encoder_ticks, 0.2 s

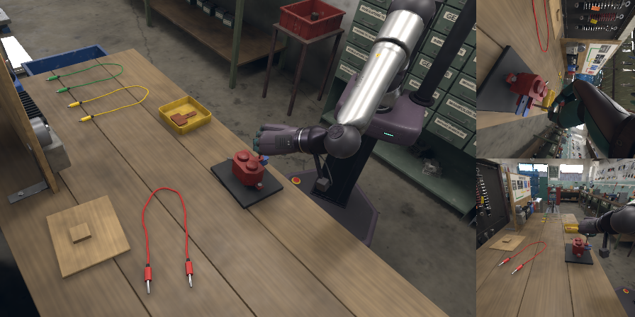R joints 3 39 -2 83 -62 76 55, 531 -221 129, -60 -50 -63, 64 -77 1, 2, tips 16 35 125, 16 58 125, 6 45 65, -10 42 59, -22 40 53. Torso joints 618. Base. Camera 1184 -26 741, -66 -26 -71, -45 89 9
2077,2488,2023,2998,1342,2908,2677,2,16,35,125,16,58,125,6,45,65,-10,42,59,-22,40,53,618,0,0,2048

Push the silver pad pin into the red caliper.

2077,2495,2021,2999,1341,2903,2684,0,17,41,123,17,52,123,6,45,65,-10,42,59,-22,40,53,618,0,0,2048
